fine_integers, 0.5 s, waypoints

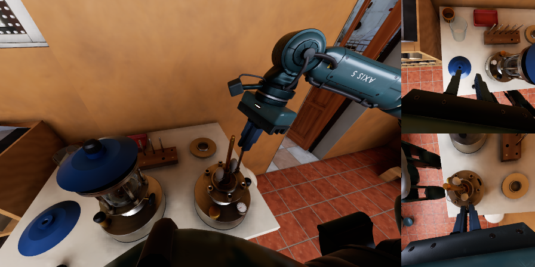R 325 -188 245, -3 25 -97, 99 14 0, 7. L 320 379 289, 40 -12 -91, -26 -96 1, 32. Base. Camera 112 -20 488, 75 -18 -64, -23 -97 0
32455,-18764,24542,-19329,-22155,-2467,654,32035,37895,28883,29817,-3985,6572,3152,0,0,0

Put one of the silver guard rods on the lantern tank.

32459,-18837,23416,-19332,-22153,-2398,0,32032,37904,28880,29816,-3982,6573,3152,-19,5,0
